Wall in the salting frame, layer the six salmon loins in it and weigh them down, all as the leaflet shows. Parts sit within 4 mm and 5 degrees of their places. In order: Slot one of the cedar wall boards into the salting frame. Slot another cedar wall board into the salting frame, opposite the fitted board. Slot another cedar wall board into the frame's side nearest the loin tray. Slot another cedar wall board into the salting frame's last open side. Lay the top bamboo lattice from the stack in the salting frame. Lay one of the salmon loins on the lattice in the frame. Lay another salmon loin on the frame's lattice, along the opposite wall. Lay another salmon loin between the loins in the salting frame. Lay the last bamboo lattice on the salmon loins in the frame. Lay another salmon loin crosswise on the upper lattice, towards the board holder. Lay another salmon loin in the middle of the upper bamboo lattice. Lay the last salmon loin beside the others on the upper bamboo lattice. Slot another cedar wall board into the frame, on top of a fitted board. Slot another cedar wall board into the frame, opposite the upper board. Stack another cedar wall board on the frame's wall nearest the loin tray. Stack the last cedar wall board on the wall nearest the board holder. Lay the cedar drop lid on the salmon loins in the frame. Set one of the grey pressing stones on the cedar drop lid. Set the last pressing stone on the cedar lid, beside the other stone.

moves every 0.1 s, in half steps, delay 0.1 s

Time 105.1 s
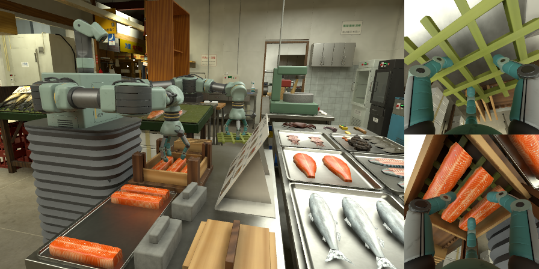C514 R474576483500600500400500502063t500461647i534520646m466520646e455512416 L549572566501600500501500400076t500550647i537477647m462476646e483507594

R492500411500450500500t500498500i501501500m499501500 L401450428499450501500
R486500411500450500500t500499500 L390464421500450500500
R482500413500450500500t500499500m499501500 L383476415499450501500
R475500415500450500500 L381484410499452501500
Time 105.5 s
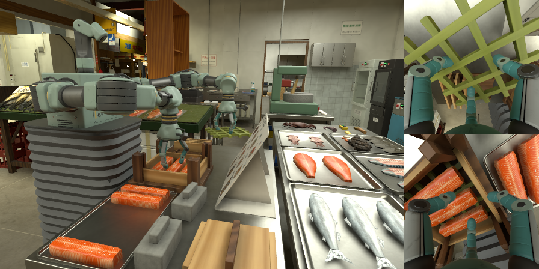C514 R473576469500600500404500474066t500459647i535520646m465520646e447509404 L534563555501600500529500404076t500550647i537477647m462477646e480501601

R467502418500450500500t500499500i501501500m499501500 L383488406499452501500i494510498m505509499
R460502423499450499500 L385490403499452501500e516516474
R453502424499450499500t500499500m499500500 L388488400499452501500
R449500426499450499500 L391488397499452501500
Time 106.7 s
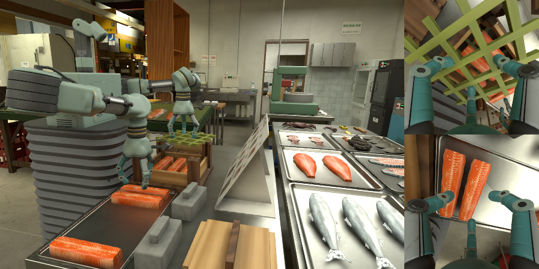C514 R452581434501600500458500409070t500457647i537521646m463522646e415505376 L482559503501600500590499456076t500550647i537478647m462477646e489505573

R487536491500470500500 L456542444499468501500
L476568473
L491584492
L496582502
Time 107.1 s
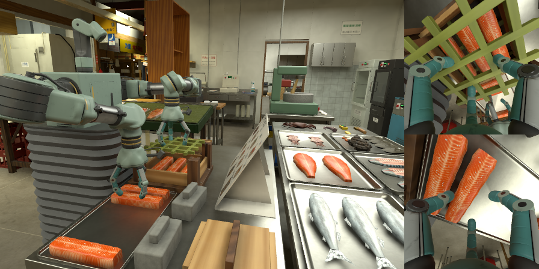C514 R449588431500600501476501403070t500457647i537521646m463522646e412508375 L473564491500600501597500475076t500551647i536478646m461478646e490512559

R499498501 L497560503499498499500
L497532503
hold
L499500501
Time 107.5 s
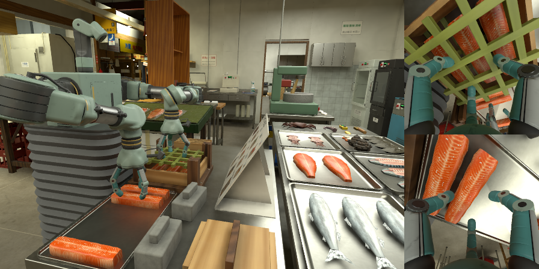C514 R449588431500600501477501403070t500457647i537521646m463522646e412508374 L473576491500600500597500477076t500551647i536478646m461478646e489520559

hold
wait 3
R499496504 L502498504
R499496507 L503498506
hold
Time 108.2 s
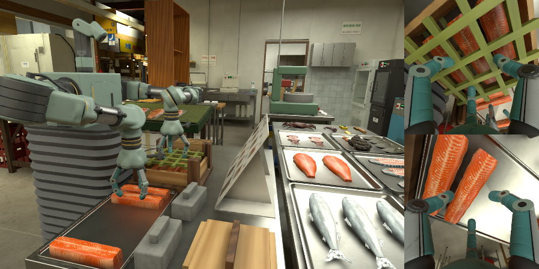C514 R449588431500600501477501403070t500457647i537521646m463522646e412508374 L473577491500600500597500477076t500551647i536478646m461478646e489520559

R499498504
hold
hold
L496504504
L495512506
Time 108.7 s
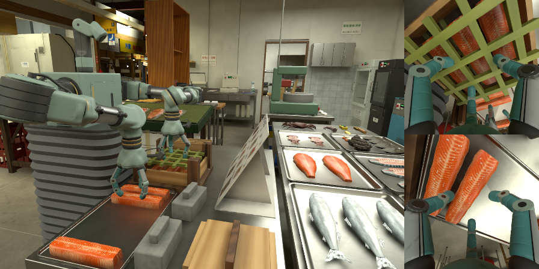C514 R449588431500600501477501403070t500457647i537521646m463522646e413508375 L474577492500600500597500477076t500551647i536478646m461478646e489520560

L493520507
L496524504
L497524503
L497522503t500490499i496506499m503505499
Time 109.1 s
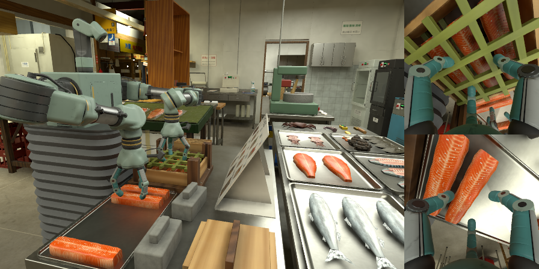C514 R449588431500600501477501403070t500457647i537521646m463522646e413508375 L473580492500600500597500477076t500551647i536478646m461478646e489522560

Lt500497500i499502500m501502500
L497500503t500501500i501500500m499500500
L497494503t500502500i502499500m498499500
Lt500503500i503499500m497498500
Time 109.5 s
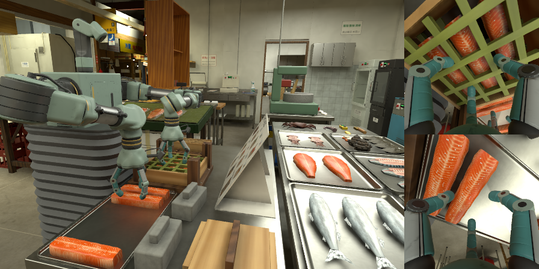C514 R449588431500600501477501403070t500457647i537521646m463522646e413508375 L473583492500600500597500477077t500552647i537477646m461477646e489524561

Lt500504500i504498500m496498500
Lt500505500i509496500m493496500
Lt500502500
Lt500499500
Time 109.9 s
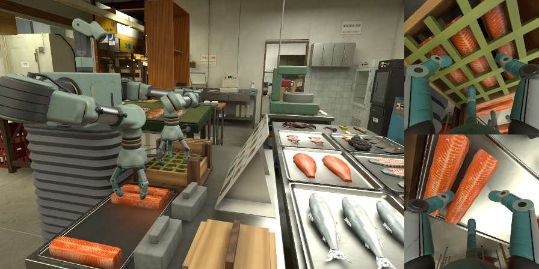C514 R449588431500600501477501403070t500457647i537521646m463522646e413508375 L473582492500600500597500477087t500556647i541475646m457475647e489524561

R497504503499498501500 Li503499500
R496514502
R494526503
R496534502
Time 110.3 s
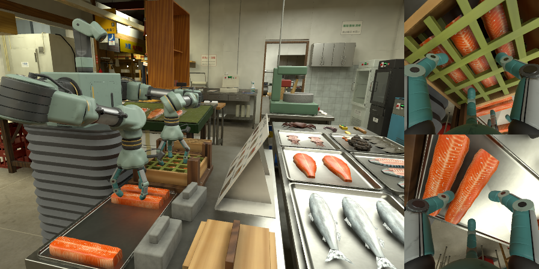C514 R449589431500600500477500403070t500457647i537521646m463522646e413509375 L473582492500600500597500477093t500556647i547473646m453473646e489524561

R497536503499500499500
R499534501
R497526503
hold
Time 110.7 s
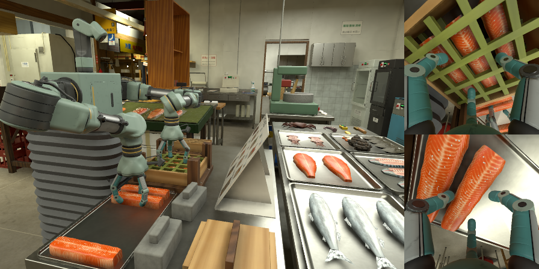C514 R449595431500600500478500403070t500457647i537521646m463522646e414512375 L473582492500600500597500477094t500556647i547473646m453473646e489524561

hold
R499500501
Rt500508500i493496500m507496500
Rt500512500i490494500m510494500
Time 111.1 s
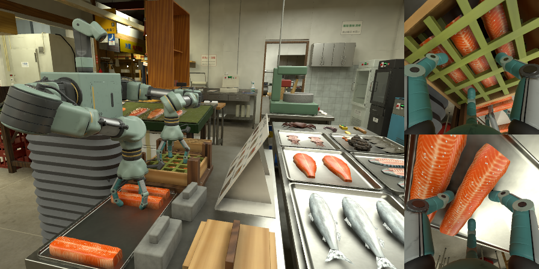C514 R449597431500600500477500403070t500457647i537521646m463522646e414514375 L473582492500600500597500477094t500556647i547473646m453473646e489524561

Rt500499500i490494500m510494500
Rt500501500i499499500m500499500
R499496501t500505498i498497499m502497499
Rt500510497i498498498
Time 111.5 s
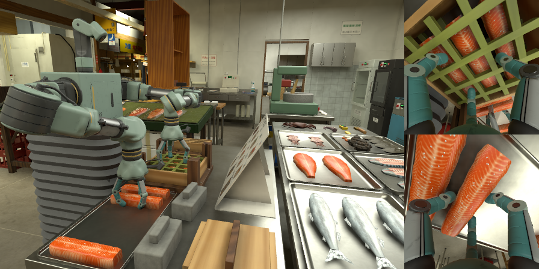C514 R449597431500600500477500403057t500460647i529517647m470518647e414514375 L473582492500600500597500477094t500556647i547473646m453473646e489524561

Rt500507498i495497498m505497498
Rt500509499i493495498m507495498
Rt500508499
hold
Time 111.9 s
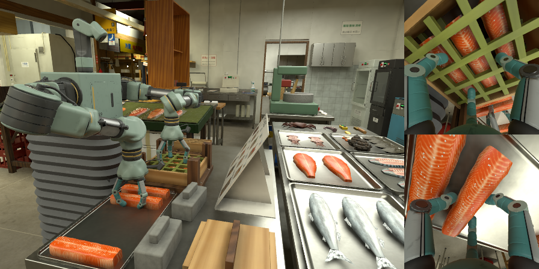C514 R449597431500600500477500403052t500463647i527518646m473518646e414514375 L473582492500600500597500477094t500556647i547473646m453473646e489524561

hold
R499476501i497495499m503495499 L499480501499502499500
R499452501 L499462504499504499500t500496499i498501500m502502500
R499416504e491448498 L503456514500512500500i495503500m504503500e503474514
R499390507e489432501 L511464529500520500500t500497500i497502500m503502500e498478528
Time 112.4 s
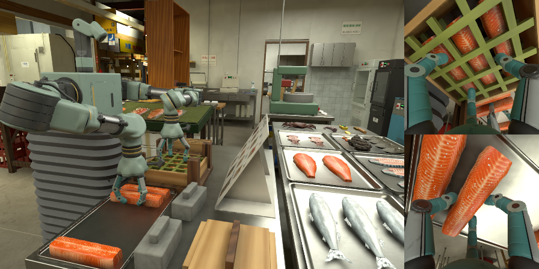C514 R449593431500600500478500403050t500463647i526517646m474517646e414512375 L473579492501600499597499475091t500554647i546473646m454473646e489523561

R503372514 L521478551500532500500i499501500
R507368525t500508498i498494499m502495499 L533488571500540500500t500495500i495503500m506503500
R516378547 L539496585500546500500t500497500i497502500m503502500
R526396572 L542500590500548500500t500495500i496502500m504502500
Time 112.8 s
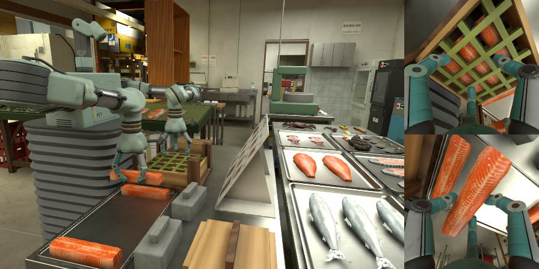C514 R450573433501600500477500403051t500463647i526517646m474517646e412501375 L477576501501600500591499458082t500550647i542476646m458476646e489519568

R537426596 L541502592500548500500t500495500i496502500m504502500
R545454614 L541502592500548500500t500495500i496502500m504502500
R549474624 L538504595500548500500t500495500i496502500m504503500
R550484627 L535502595501550499500t500495500i496502500m504503500
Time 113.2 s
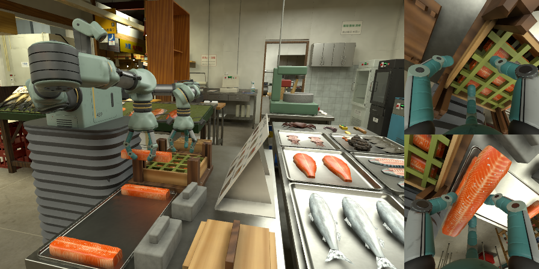C514 R456562448500600499478499403051t500463647i526517646m474517646e424492385 L484576515500600499576499435072t500544647i538478646m462478647e487515584

R550486627 L528504596501550499500t500495500i496502500m504502500
R550488627 L523502594501548499500t500495500i493504500m504502500
R550488627501502499500 L517504597501548501500t500495500i496503500m504502500
R550490627 L513504596501548501500t500495500i493504500m507504500
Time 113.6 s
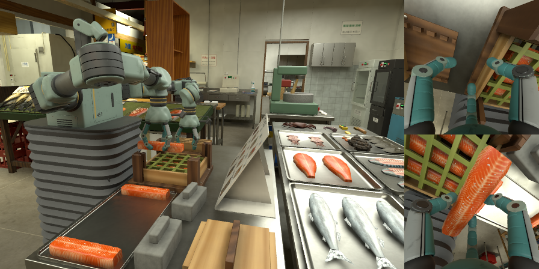C514 R465560469500600499477499403050t500463647i526517646m474517646e442490402 L490577531501600499555499416060t500538647i533481647m466481647e482512599

R548490625 L507504599500548500500t500495500i496503500m504502500
R549494624 L503502598500548500500t500495500i496502500m507504500
R546500618i499494499m501494499 L496502599500548500500t500495500i496502500m504502500
R543510610 L493502599501548499500t500492500i496502500m507504500
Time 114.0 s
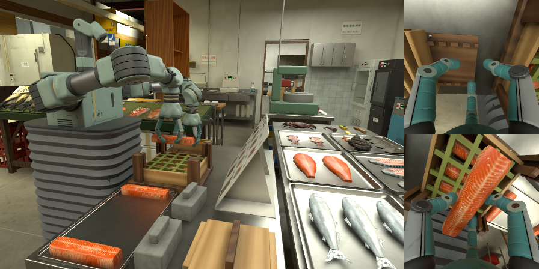C514 R474559490500600499477499403050t500463647i526517646m474517646e454490422 L491578548500600499530499405047t500532647i528484646m473484647e474511613

R529526581 L492502598501548499500t500495500i496502500m504503500
R518540549 L489504598501550499500t500495500i496502500m504503500
R507550520 L489504595501550501500t500495500i496502500m504503500
R502550504 L489506593501548501500i496503500m504502500
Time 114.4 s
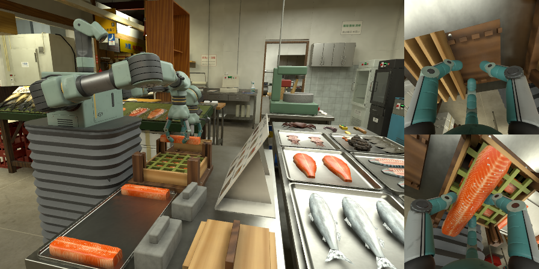C514 R479564504500600499477499403051t500463647i526516646m474517646e459493437 L490579564501600499502499400035t500525647i523487647m478488647e463510626

R499536499 L489508577501542501500i496503500
L493510561501534499500t500497499i496502499m504502499
R497502500501500499500 L495508536t500499500i498501500m501500500
L495502517501510499500
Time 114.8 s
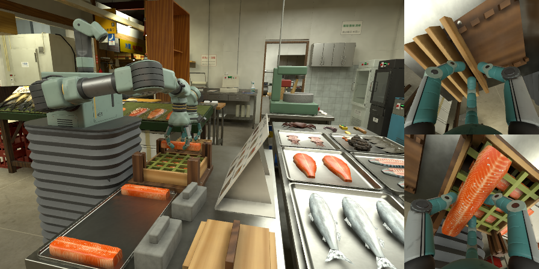C514 R480570504500600499477499403051t500463647i526516646m474517646e461498438 L489581576500600500481500402027t500521646i519489646m481489646e453511636

hold
hold
hold
hold
Rm500495499
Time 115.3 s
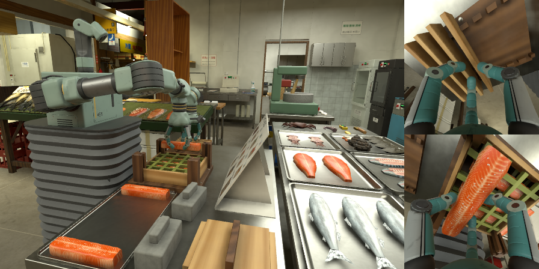C514 R480570504501600500477500403051t500463647i526516646m473517646e461498438 L489582579500600500476500403025t500521647i518489647m482489647e451511637

hold
R496496496 L498496496
L497496494
hold
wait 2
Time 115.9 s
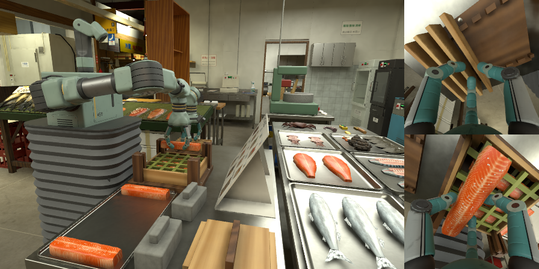C514 R480570504501600500477500403051t500463647i526516646m473517646e461498437 L489581578500600500477500403025t500521647i518489647m482489647e451511637

hold
R497508494
R495522493
R495538493
R496546496
R497542497
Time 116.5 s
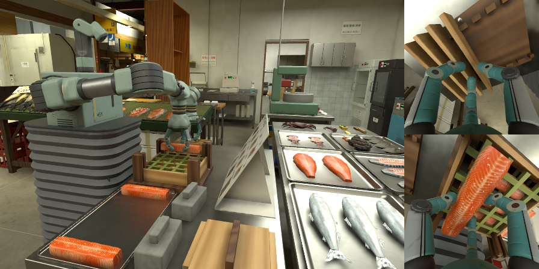C514 R479573503501600500477500403051t500463647i526516646m473517646e461500437 L489581578500600500476500403025t500521647i518489647m482489647e451511637

R497532500t500507498i500496499m500496499
R497518500t500502500i500499500m500499500
Rt500499500i501500500m499500500
Rt500498500i502501500m498501500
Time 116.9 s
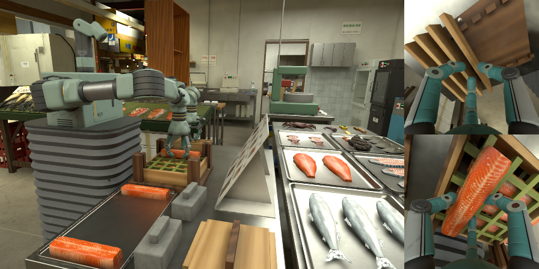C514 R479580503500600500477500403051t500462647i526517646m473517645e462504437 L489582578500600500476500403025t500521647i518489647m482489647e451511637

Rt500498500
Rm498501500
R497496497t500497500i504501500m496501500
R497494497t500498500i504501500
R497490497t500499500m498501500
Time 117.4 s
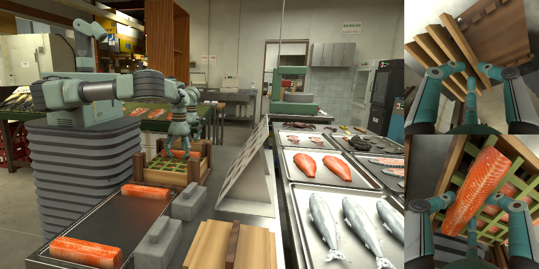C514 R479580503501600500477500403057t500459647i529518646m471519646e462504437 L489581578500600500476500403025t500521647i518489647m482489647e451511637

Rt500502499i504502500m497501500
Rt500502500m497501501
R499496499i503501501
hold
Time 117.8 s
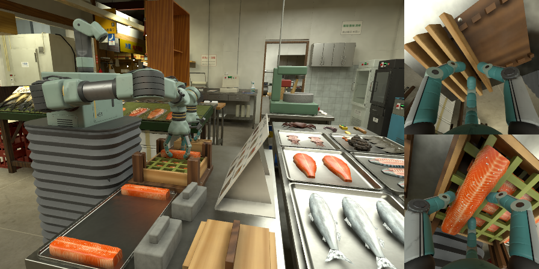C514 R479579503501600500477500403063t500459647i534520646m467520646e461504437 L489581578500600500476500403025t500521647i518489647m482489647e451511637

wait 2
R496476499
R496454499
R497434497t500501499
R497434492503500500500t500499500m499501500
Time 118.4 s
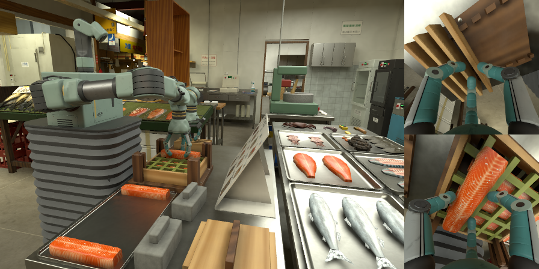C514 R479577503501600500477500403065t500459647i535520647m466520646e461502437 L489582578500600500476500403025t500521647i518489647m482489647e451511637

R497450465504500498500t500499500i501500500
R496474434507500498500i501501500m498501500
R495498398507500498500t500499500
R492514376510500498500i501501500
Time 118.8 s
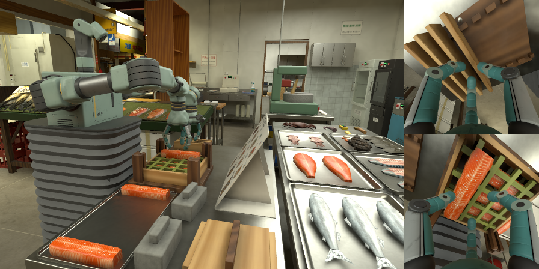C514 R479568499501600501477502403066t500459647i535520647m465521646e459496431 L489582578500600500476500403025t500521647i518489647m482489647e451511637

R481522364510500498500
R466526363510500498500t500499500i501500500m499500500
R447526368510500498500
R432526376511500499500t500499500i501501500m498501500
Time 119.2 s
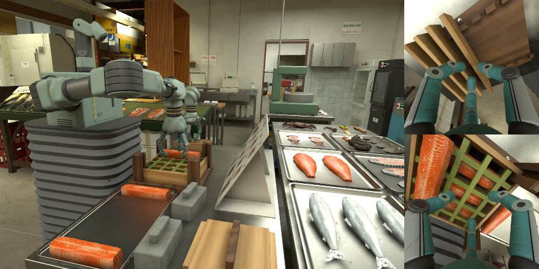C514 R477571478503600507477508403068t500458647i536521647m464521646e450499409 L489581578500600500476500403025t500521647i518489647m482489647e451511637

R418526385511500497500t500499500
R409530392511500497500
R408544402511500497500i501500500
R415558415511500499500
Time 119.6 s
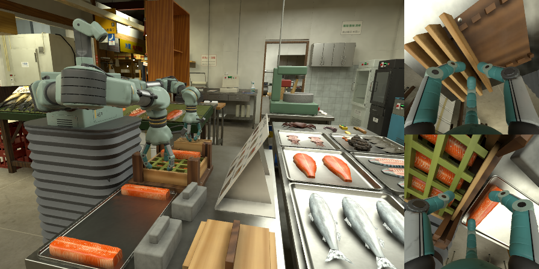C514 R465576459504599514477514404070t500457647i537522647m463522646e432504388 L489581578500600500476500403025t500521647i518489647m482489647e451511637

R436564439508500500500
R460560464507500501500
R482540484
hold
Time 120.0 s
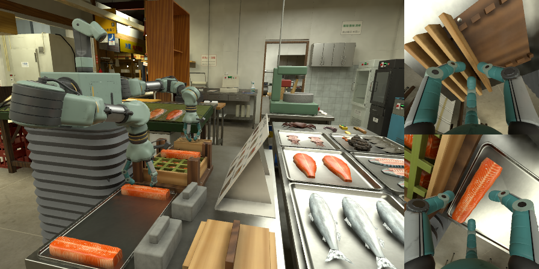C514 R453586447505598519477520405070t500457647i537521647m462522646e416512376 L489581578501600500476500403025t500521647i518489647m482489647e451511637

hold
hold
hold
R496506502496502499500
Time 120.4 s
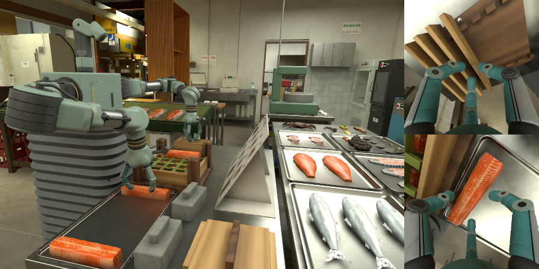C514 R453589446504598520477521405070t500457647i537521647m462522646e415514376 L489582578500600500476500403025t500521647i518489647m482489647e451511637

R497514503492502500500
R497524503492500500500
R499530501494500500500
R497532500
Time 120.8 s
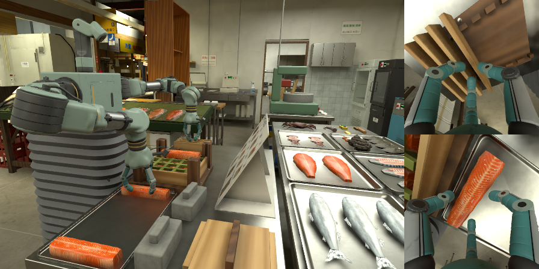C514 R453591447504599516477517404070t500457647i537521647m462522646e418515377 L489581578500600500476500403025t500521647i518489647m482489647e451511637

R497528497
R495518490
R494512483
R494508486
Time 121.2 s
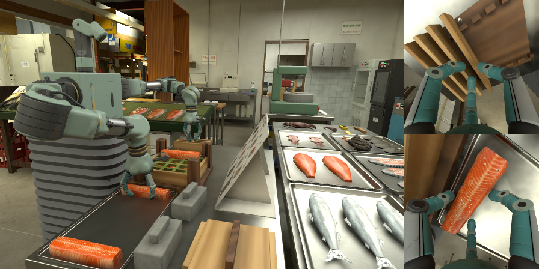C514 R453596446504599516476516404070t500457647i537521647m462522646e418518378 L489581578500600500476500403025t500521647i518489647m482489647e451511637

R497506494i496498500m503498500
R499504501i489494500m510494500
R500504506
Ri491495500m510494500
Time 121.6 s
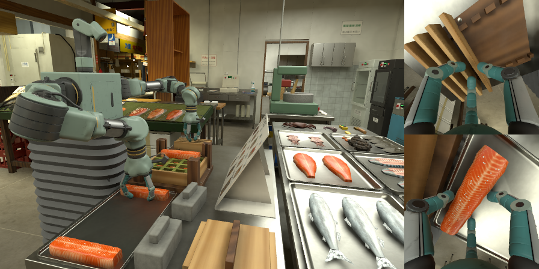C514 R452597445505599516476516404063t500456647i532518647m467519646e417518377 L489581578500600500476500403025t500521647i518489647m482489647e451511637

R499502504m504498500
R499502501500500500500m504498500
Rt500504499i497498499m503499499
Rt500507499i493495497m507496498
Rt500508499i492495497m507496498
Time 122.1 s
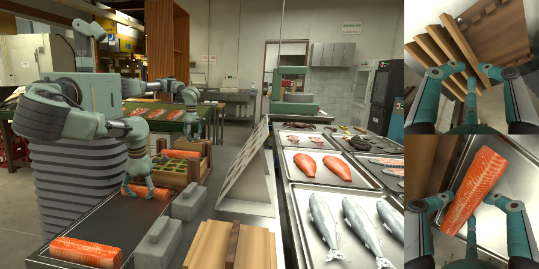C514 R453597445505599515476516404054t500457647i526515647m473516646e418518377 L489581578500600500476500403025t500521647i518489647m482489647e451511637

Rt500508499i493495498m506496498
R497498500i494495498m505496498
R497488500t500508499
R497468500m504496499
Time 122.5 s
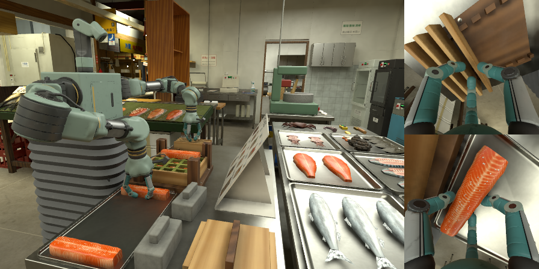C514 R453597446505599516476516404046t500459646i521514645m478514645e418519377 L489581578500600500476500403025t500521647i518489647m482489647e451511637

R497436500e499458499 Le504500496
R499402501e494438497
R499378504e491424498
R502364507
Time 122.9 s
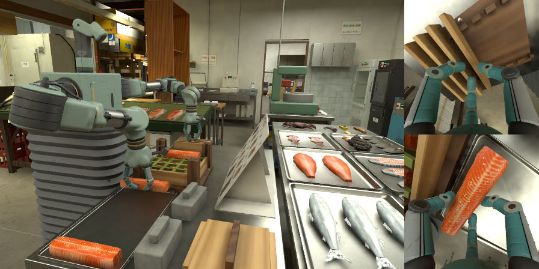C514 R453587446505599516476516404045t500460647i520514645m479515645e417513377 L489582578500600500476500403025t500521647i518489647m482489647e451511637

R506370514
R515384522
R526412540
R538440562
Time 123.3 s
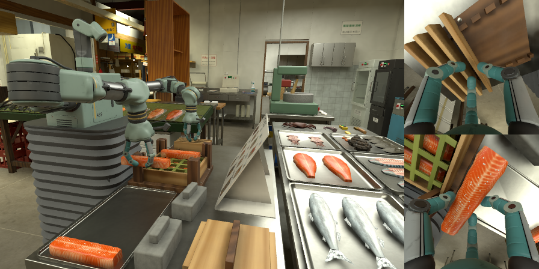C514 R454566448505599516476516404045t500460647i520514645m479515645e417501378 L489581578500600500476500403025t500521647i518489647m482489647e451511637

R548464587
R556476605
R558482615
R558484621500500500500
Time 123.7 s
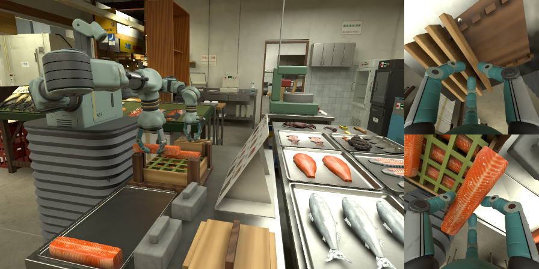C514 R463560462504599515476516404045t500460647i520514645m479515645e429496387 L489581578500600500476500403025t500521647i518489647m482489647e451511637

R556490619
R553498617
R544514597
R530534568
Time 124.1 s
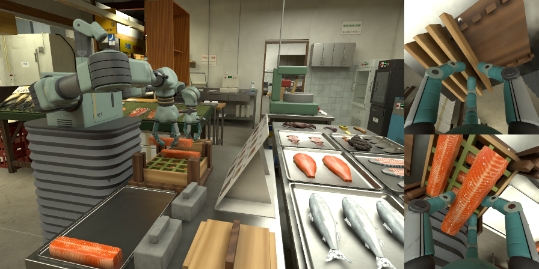C514 R473560482504599515476515404045t500460647i520514645m479514645e445494405 L489582578500600500476500403025t500521647i518489647m482489647e451511637

R516548536
R505554513
R499546501
hold
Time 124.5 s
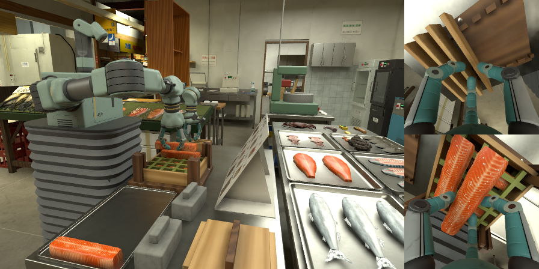C514 R476568489504599515476515404045t500460647i520514645m479514645e452499413 L489582578500600500476500403025t500521647i518489647m482489647e451511637

hold
hold
hold
R497498497
